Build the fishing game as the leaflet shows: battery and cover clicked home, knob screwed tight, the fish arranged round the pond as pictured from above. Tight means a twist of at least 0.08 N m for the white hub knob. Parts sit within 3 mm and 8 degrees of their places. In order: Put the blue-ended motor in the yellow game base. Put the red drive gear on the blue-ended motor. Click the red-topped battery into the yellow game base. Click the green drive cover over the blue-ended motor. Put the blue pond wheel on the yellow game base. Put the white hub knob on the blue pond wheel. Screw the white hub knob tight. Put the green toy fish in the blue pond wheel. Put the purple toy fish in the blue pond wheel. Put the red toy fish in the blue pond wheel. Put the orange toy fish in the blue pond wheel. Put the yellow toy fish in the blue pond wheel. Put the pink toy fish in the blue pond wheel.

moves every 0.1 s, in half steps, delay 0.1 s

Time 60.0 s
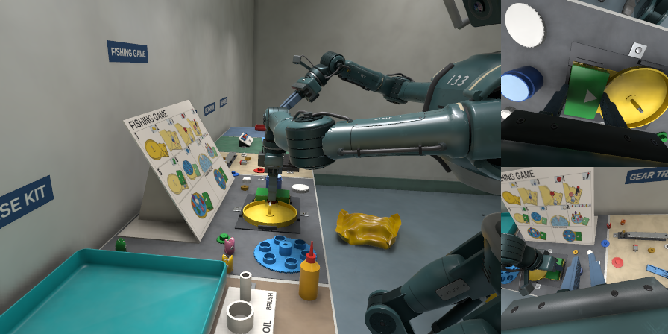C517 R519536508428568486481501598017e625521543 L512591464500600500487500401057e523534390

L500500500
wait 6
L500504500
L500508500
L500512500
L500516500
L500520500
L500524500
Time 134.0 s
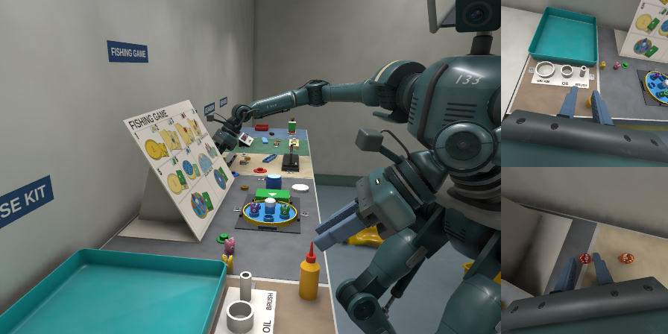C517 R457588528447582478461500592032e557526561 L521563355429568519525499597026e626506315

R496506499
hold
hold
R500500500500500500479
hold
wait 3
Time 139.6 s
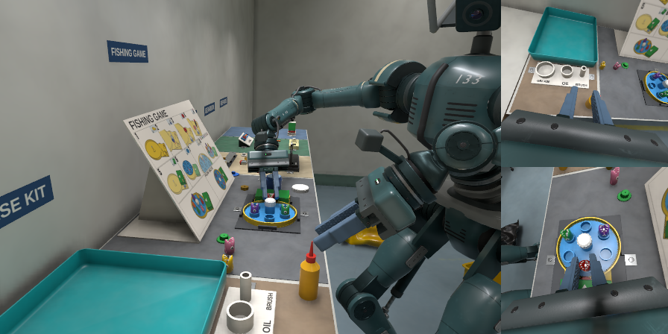C517 R510586448508577437400504492019e543531547 L521563355429568519525499597026e626506315

hold
hold
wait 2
R500470500
R500436500
R500408500
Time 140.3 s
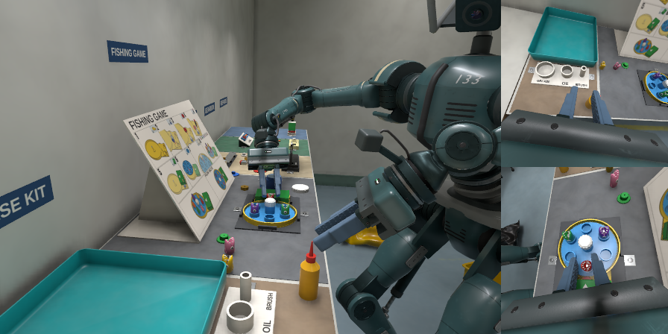C517 R510582448508577437400504492025e543531547 L521563355429568519525499597026e626506315

R500396503
R496390509500504500500e503456510
R487392520500510500500
R472408547500524500500
R454424573497538500500
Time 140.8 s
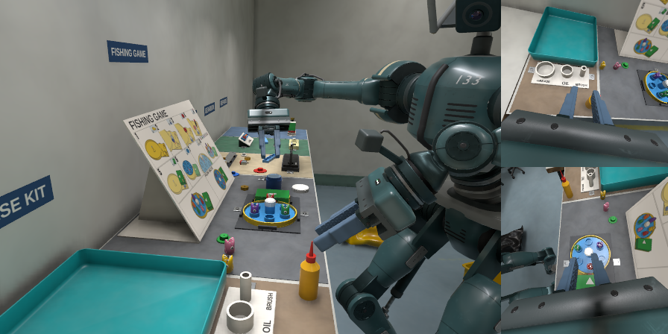C517 R508555451504577437400504498025e544521549 L521563355429568519525499597026e626506315

R440454598499550502500
R429480612500556500500
R427496618500558500500
R426500620500560500500
R426500622502560501500
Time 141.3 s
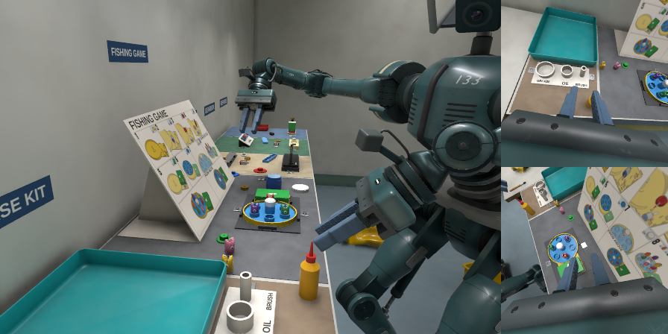C517 R491547478474577441410503543025e557518561 L521563355429568519525499597026e626506315

R428500624502560501500
R429502622502560501500
R428502626502562501500
R431502626502560501500
R432502625502562501500e504496501
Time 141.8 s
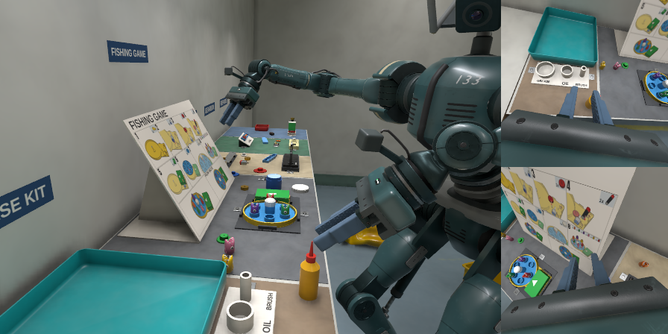C517 R473547511447577464446502584025e566518567 L521563355429568519525499597026e626506315

R434510623502564501500e494496495
R435522621502568501500e486498489
R447552605503572500500e477506487
R460580585503574500500e469510484
R477604553503570500500e466514479
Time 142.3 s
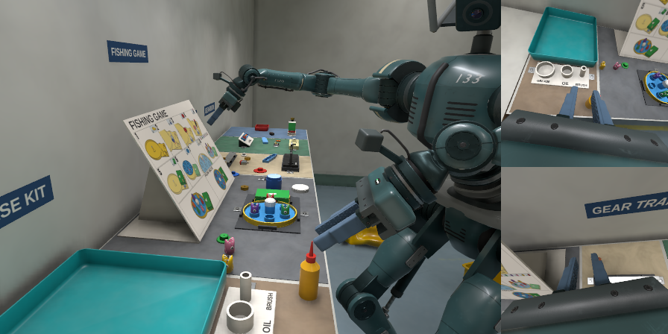C517 R457554541436577501504502600025e564518566 L521563355429568519525499597026e626506315

R489610527503560500500
R498596509502546501500
R503572502502532501500
R502536501500518500500
R501512498
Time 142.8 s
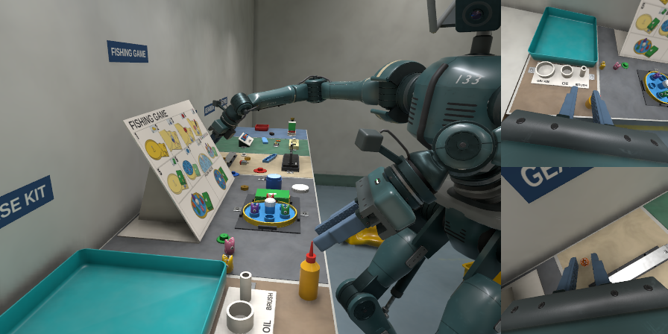C517 R455577547442576529545500589025e556523560 L521563355429568519525499597026e626506315

hold
R501500498
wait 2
R494518498500500500508
R488536496
R484546498501500498500
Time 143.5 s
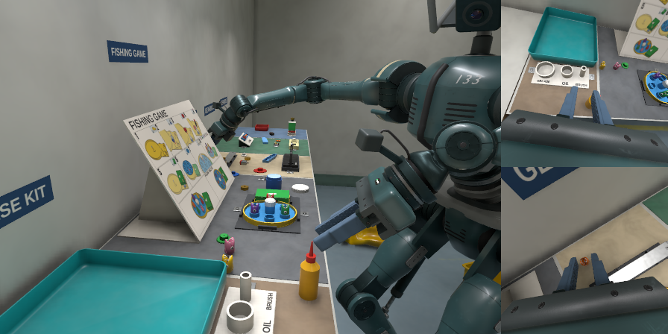C517 R455579547443577529546501589028e555524559 L521563355429568519525499597026e626506315

R484542501
R488536503
R492528504
R496516502
hold
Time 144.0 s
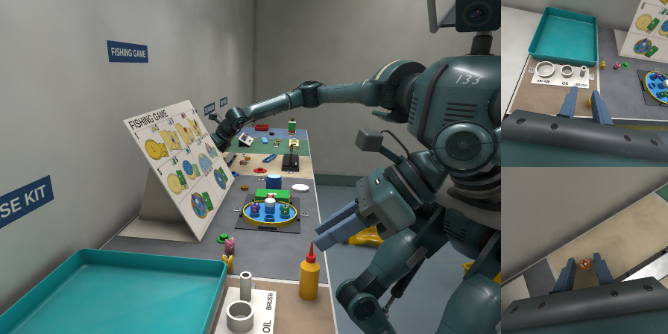C517 R451589547444577530546500589033e551527555 L521563355429568519525499597026e626506315

hold
hold
R500500500500500500477
hold
hold
hold
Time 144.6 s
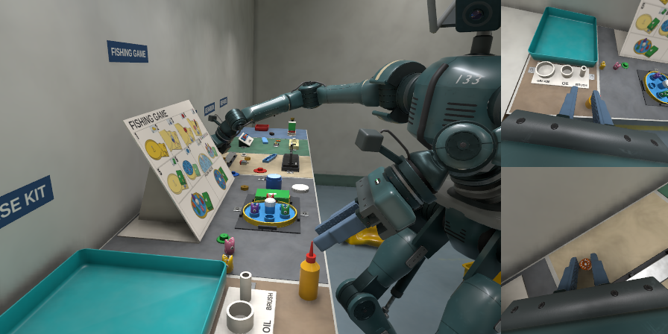C517 R451590547443577530546500589020e551527555 L521563355429568519525499597026e626506315

hold
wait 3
R500470500
R500436500
R500406500
R501398498
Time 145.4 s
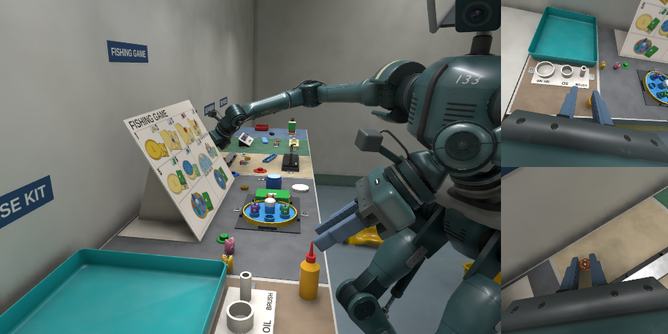C517 R451583547443577530546500589019e551525556 L521563355429568519525499597026e626506315

R500390500
R502390497500498500500e502468504
R507392488500496500500e503468502 Le500494500
R516394472500492500500
R533412444500484500500
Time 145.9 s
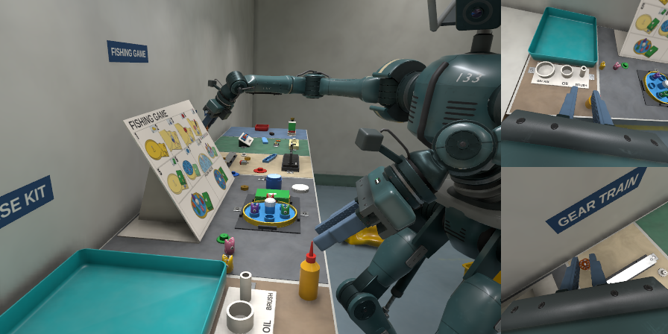C517 R452555546443577529545500589019e553518558 L521563355429568519525499597026e626505315

R547432415500474500500
R559462397500468500500
R565486386500464500500
R570500379500462500500
R570502379498464499500
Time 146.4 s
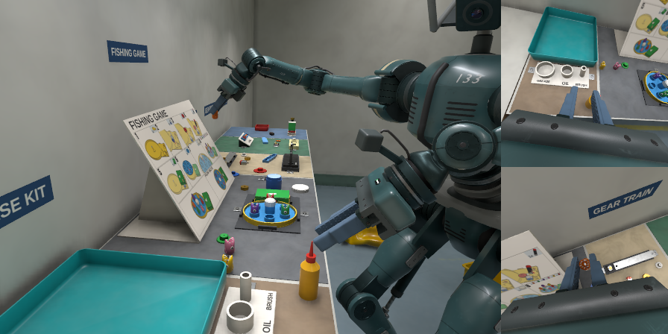C517 R465540524437576515523500597019e557516561 L521563355429568519525499597026e626506315

R571504378500464497500e498496499
R571504378500462497500e490492493
R571502378500462500500e484492488
R571502378498462499500
R572502379498462499500
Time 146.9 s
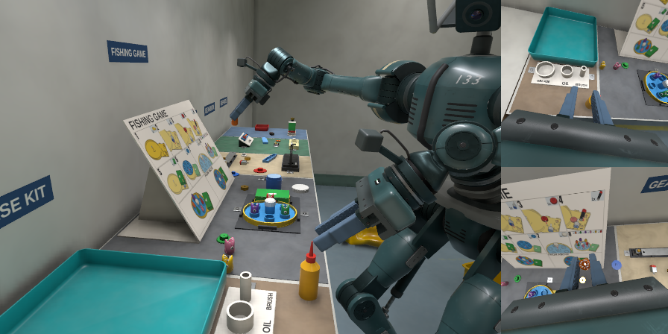C517 R483540493436577494490499600019e555515560 L521563355429568519525499597026e626506315

R572502379498462499500
R572502379500464500500
R574502378500464500500e450488444
R573500382500464500500e452480438
R573500382498462499500
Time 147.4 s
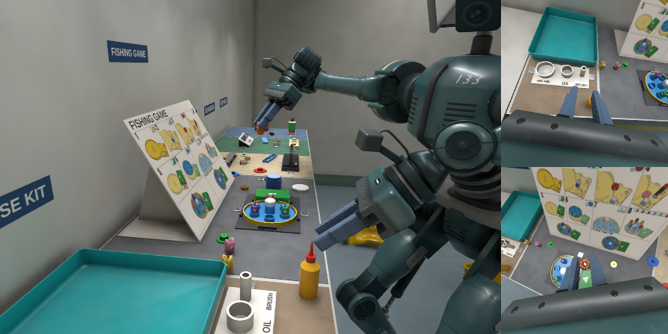C517 R502541462441577474458499591019e545513549 L521563355429568519525499597026e626506315

R572506379498460499500
R566518381500458500500
R538550398500452500500
R506584419500446500500
R469604458498450499500e501554506
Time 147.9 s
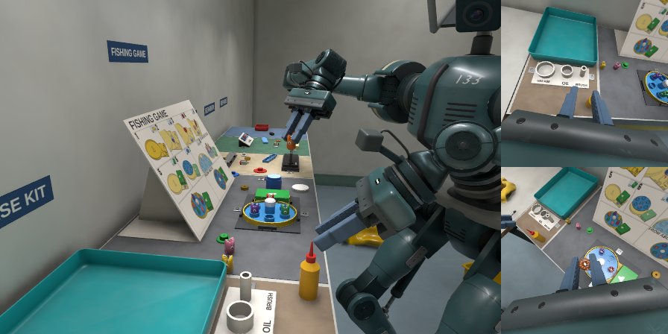C517 R519546432455577455428499569019e533513531 L521563355429568519525499597026e626506315

R449612488498458499500e510550523
R441614505499466502500
R450610510499474502500
R468590508500484500500
R486568505500494500500
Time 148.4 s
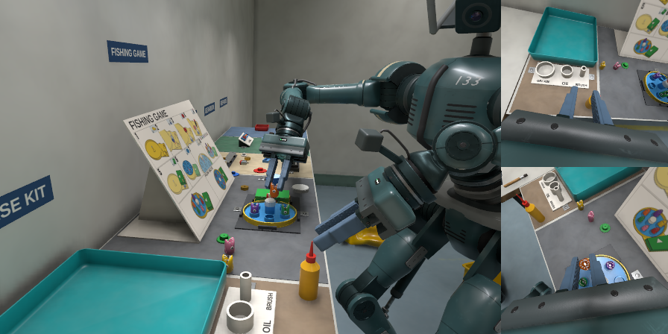C517 R508576427476577441407500538019e534528533 L521563355429568519525499597026e626506315

R496534502
R499512502
hold
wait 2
R500502500
R501506498
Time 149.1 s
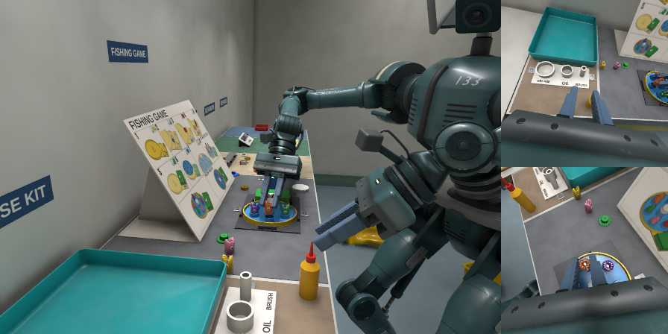C517 R507582427476577441407500537019e534531533 L521563355429568519525499597026e626506315

R501510498
R500510500
R500510500
R499512502
R497512500
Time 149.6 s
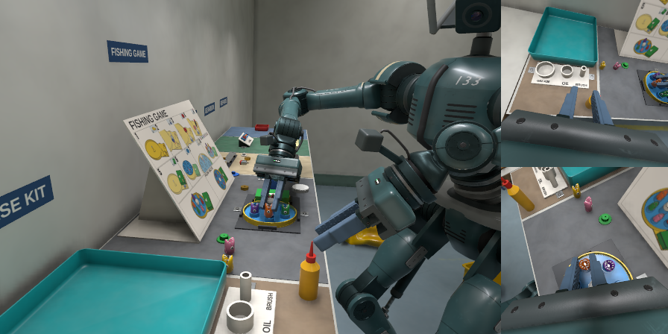C517 R507584427476577441407500537019e534532533 L521563355429568519525499597026e626506315

R497510500
R498508499
hold
hold
R499500502
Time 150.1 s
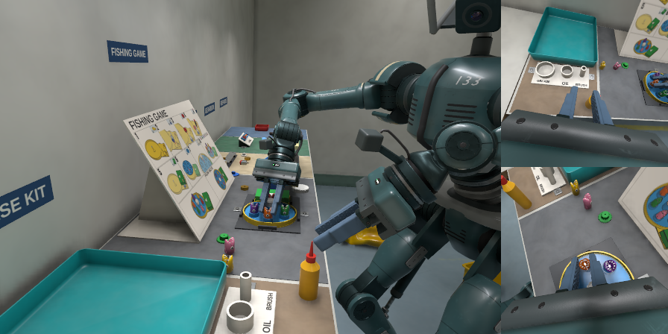C517 R506587427476577441407500537019e534533532 L521563355429568519525499597026e626506315

hold
R499500502500500500510
R500500500500500500507
hold
hold
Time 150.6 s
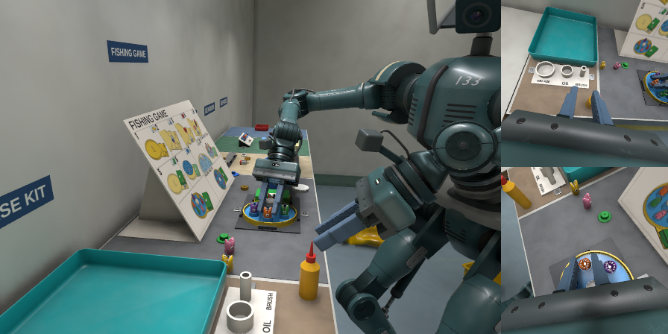C517 R506587427476577441407500537027e535533532 L521563355429568519525499597026e626506315

hold
hold
R500472497e497480500
R494448491
R479452459496498502500
R464476422493496502500
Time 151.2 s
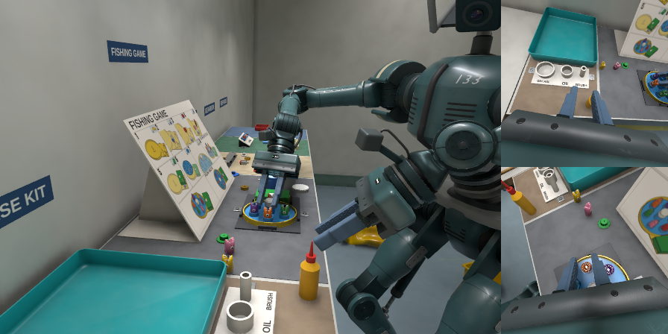C517 R506580426476577440407500537026e534529532 L521563355429568519525499597026e626506315

R453494396490494503500
R450506391489494504500
R450514394489494504500
R454514402490494503500
R463510424492496504500
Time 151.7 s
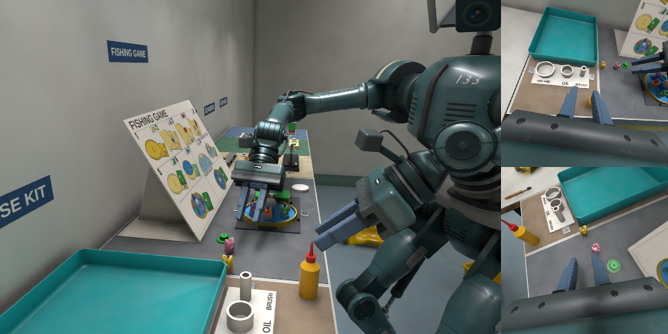C517 R494580399478571433405500532026e528533510 L521563355429568519525499597026e626506315

R474506445493498502500
R488504473
hold
R497500500
hold
hold
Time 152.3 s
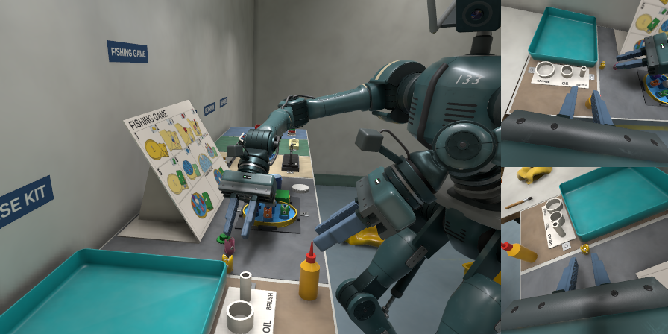C517 R489581390478568430405500530026e528536498 L521563355429568519525499597026e626506315

hold
R495514484499500502507
R487526467
R486530459
R486526462
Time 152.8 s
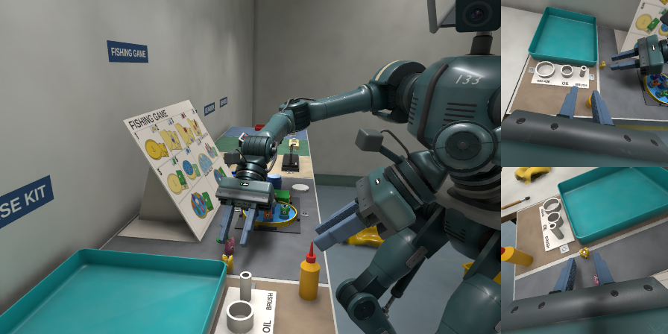C517 R487584385478568430405500530033e528537494 L521563355429568519525499597026e626506315

R490524467
R492520474
R495512484
hold
hold
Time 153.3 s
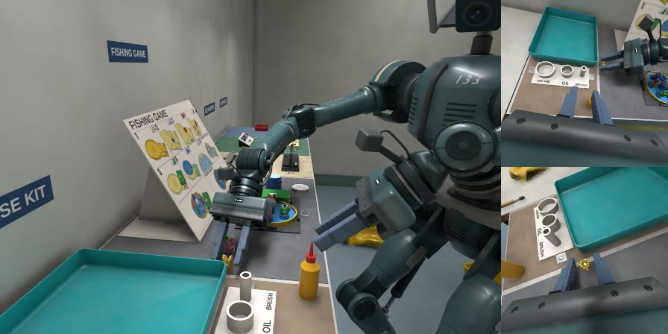C517 R485589379478568430405500530033e530540484 L521563355429568519525499597026e626506315

hold
R500500500500500500477
hold
hold
hold
hold
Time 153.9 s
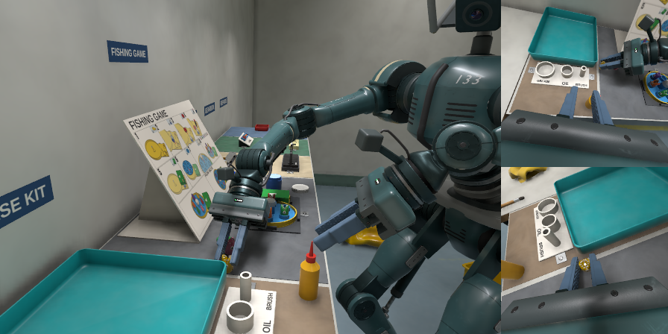C517 R485589379478568430405500530019e530540484 L521563355429568519525499597026e626506315

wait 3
R500472500
R501444506
R505426529e481454541
R510430556
R517450586
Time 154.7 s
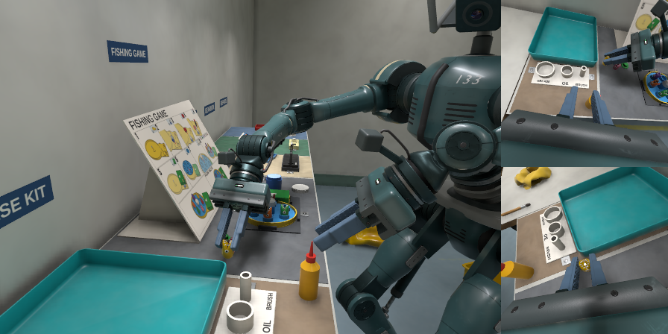C517 R486580381477568430405500530019e528535488 L521563355429568519525499597026e626506315

R521476607
R524496617
R526500621
R528502622
R526502621
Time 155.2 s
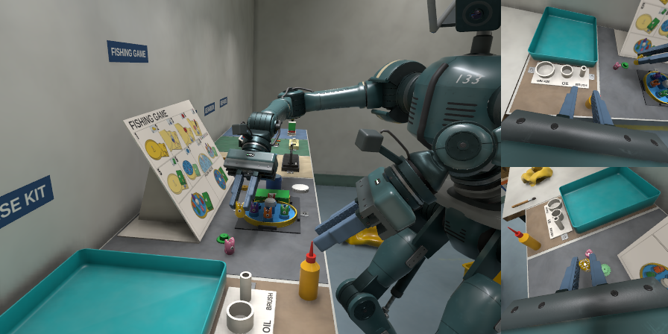C517 R491573407477567430405500530019e529531517 L521563355429568519525499597026e626506315

R525502622
R524502619e552484603
R524514607
R519528587
R511542554
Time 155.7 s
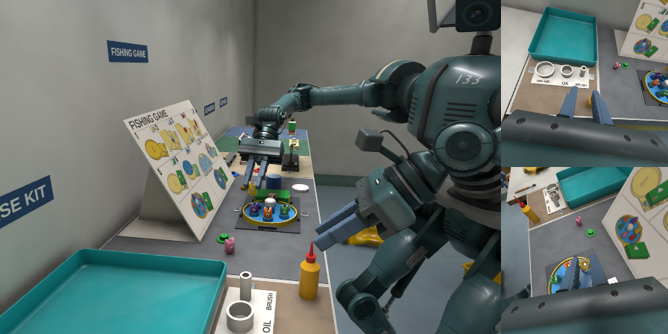C517 R498574438477567430405500530019e541528544 L521563355429568519525499597026e626506315

R504544521
R499530502502500501500
hold
hold
hold
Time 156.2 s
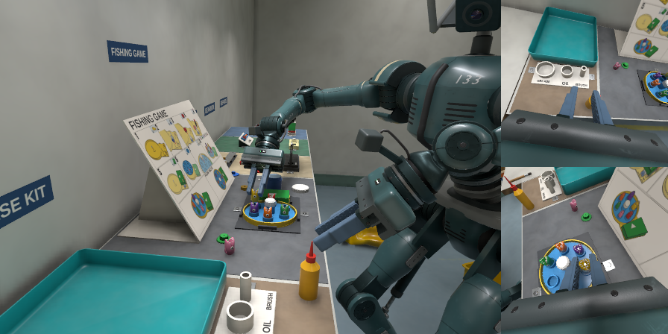C517 R499582444477568430405499530019e545531549 L521563355429568519525499597026e626506315

hold
R503502500
R503506500
R503510500
R502510501
R502508501
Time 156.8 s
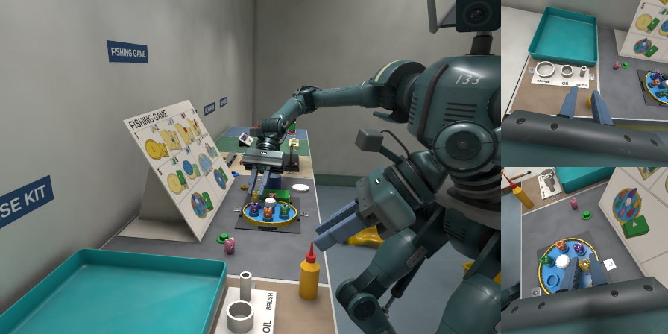C517 R499583444477568430405499530019e545531549 L521563355429568519525499597026e626506315

R500508500
R500510500
R500510500
R498510499
R498510499
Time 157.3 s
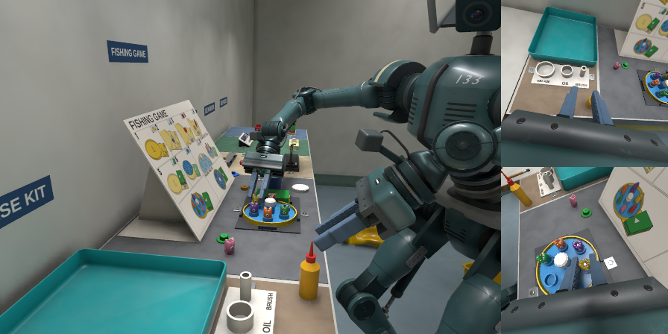C517 R499585444477568430405499530019e545532549 L521563355429568519525499597026e626506315

R498508499
hold
hold
R499502502500500500510
R499502502500500500507
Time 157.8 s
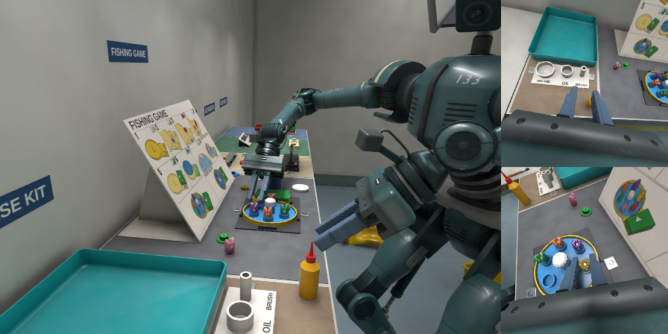C517 R499586444478568430405500530021e545533548 L521563355429568519525499597026e626506315

R500500500
hold
hold
hold
R500472497
R496448489
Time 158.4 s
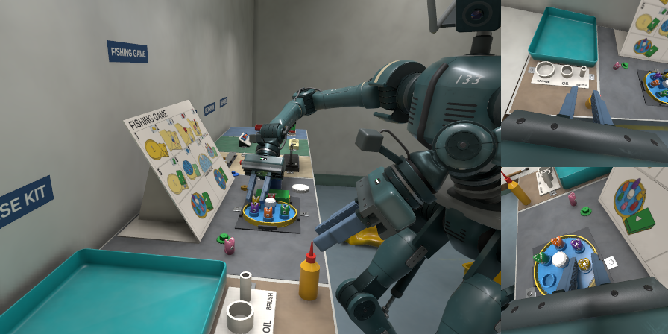C517 R499587444478568430405500530026e545533548 L521563355429568519525499597026e626506315

R484452455501494498500
R473474417501490498500
R464496392501486498500e440508401
R464508386501486498500
R465512388503486500500
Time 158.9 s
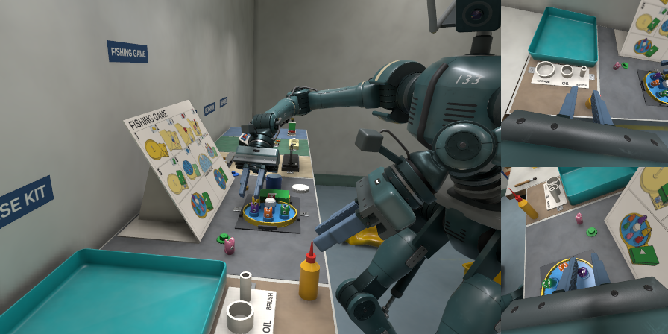C517 R494578429483568429403500524026e536532536 L521563355429568519525499597026e626506315

R468512397503486500500
R474510419500490500500
R481508445500494500500
R489504471
R496502489
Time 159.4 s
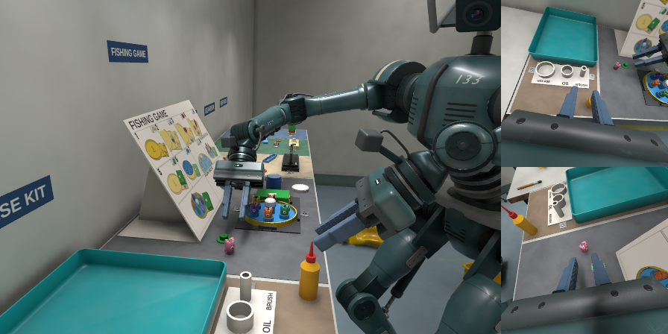C517 R487581406491570429401501514026e529535511 L521563355429568519525499597026e626506315

hold
hold
hold
hold
R501514486500498500507
R500526470
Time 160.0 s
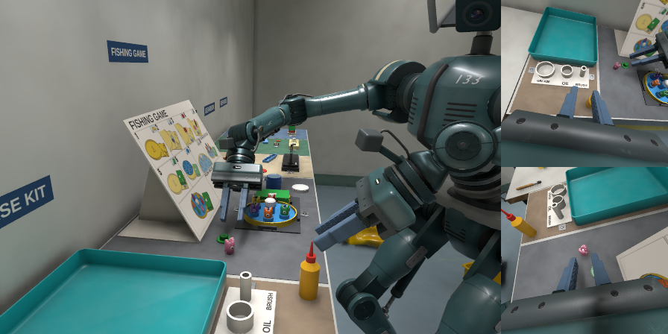C517 R486581405491570429401500514026e528536509 L521563355429568519525499597026e626506315

R500532460
R496528462
R497524468
R498518473
R498510483
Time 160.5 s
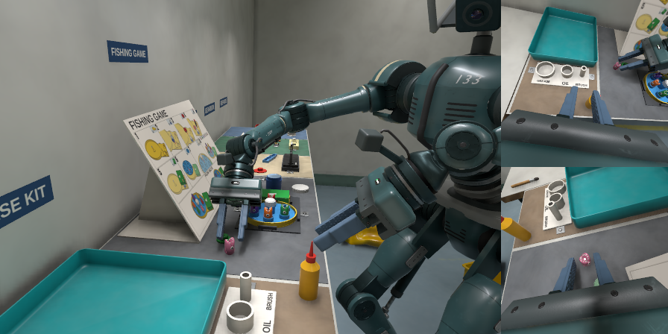C517 R486588396491570429401501513033e529540500 L521563355429568519525499597026e626506315

hold
hold
hold
R500500500500500503477
hold
R500500500500500500500
